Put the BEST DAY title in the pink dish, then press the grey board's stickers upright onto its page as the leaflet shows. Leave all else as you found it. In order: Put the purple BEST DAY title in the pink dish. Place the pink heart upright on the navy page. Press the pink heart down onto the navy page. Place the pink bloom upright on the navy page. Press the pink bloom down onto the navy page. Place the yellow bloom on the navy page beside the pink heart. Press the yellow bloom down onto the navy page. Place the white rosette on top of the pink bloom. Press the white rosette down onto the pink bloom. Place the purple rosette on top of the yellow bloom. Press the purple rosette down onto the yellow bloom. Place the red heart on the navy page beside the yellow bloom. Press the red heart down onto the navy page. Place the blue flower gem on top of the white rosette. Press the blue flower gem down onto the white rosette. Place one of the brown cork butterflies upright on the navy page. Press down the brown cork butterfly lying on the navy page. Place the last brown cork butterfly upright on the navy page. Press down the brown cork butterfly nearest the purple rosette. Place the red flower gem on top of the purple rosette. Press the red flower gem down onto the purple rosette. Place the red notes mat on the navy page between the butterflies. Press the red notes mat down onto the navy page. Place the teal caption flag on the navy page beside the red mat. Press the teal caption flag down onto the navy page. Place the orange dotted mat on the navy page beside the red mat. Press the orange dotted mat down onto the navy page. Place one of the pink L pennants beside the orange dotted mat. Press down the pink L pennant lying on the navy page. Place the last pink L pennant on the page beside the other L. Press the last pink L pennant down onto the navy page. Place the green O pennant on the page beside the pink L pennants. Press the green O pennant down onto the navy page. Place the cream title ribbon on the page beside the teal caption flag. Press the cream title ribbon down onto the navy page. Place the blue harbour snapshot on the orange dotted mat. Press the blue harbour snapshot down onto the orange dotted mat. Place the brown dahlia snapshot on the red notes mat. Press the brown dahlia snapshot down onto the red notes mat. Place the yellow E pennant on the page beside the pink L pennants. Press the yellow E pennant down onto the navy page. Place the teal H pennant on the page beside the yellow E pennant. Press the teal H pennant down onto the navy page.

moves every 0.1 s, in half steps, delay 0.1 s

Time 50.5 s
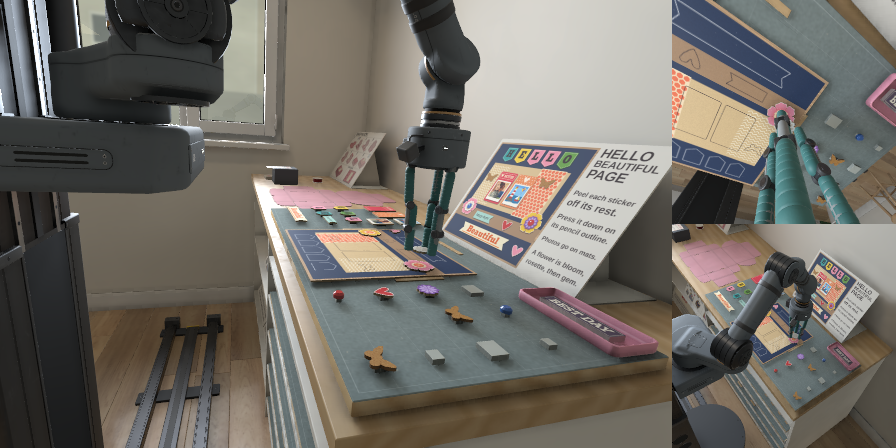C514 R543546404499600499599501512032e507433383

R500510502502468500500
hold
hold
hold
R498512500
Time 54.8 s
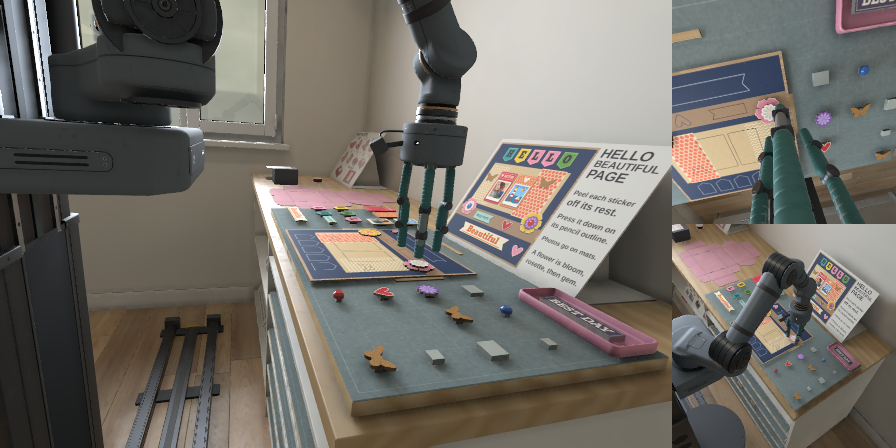C514 R540544397499600499566500425053e503430376

R501500445500602498500
R502500449500602498500
R500502454500602500500
R500506464500602500500
R501510476500602500500
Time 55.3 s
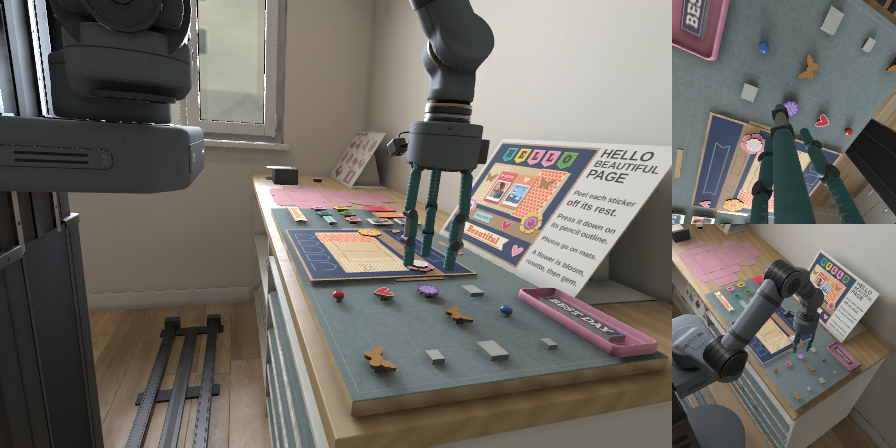C514 R540544382500600500474500403053e501429366

R500514488500602500500
R501516492498598498500e500512498
R500514496498580498500e498512500
R500508500500558500500e498508498
R500504500500532500500e500504500
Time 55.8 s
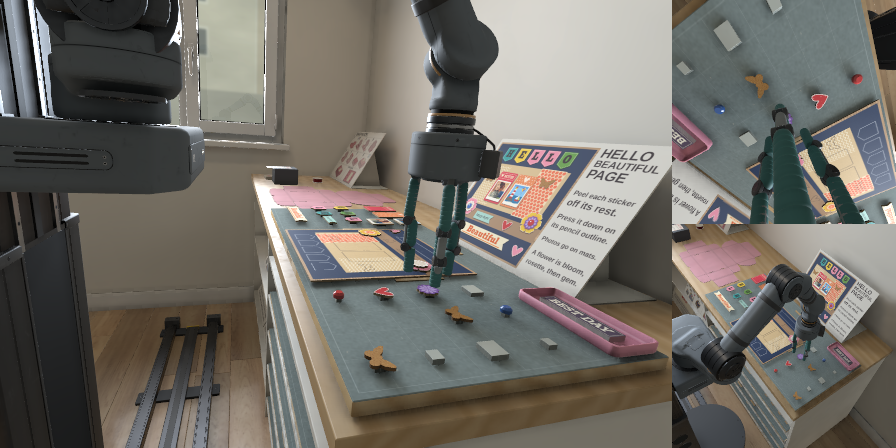C514 R540548378500600500406500466053e502432364

hold
hold
hold
R500512500500500500492
R500522498
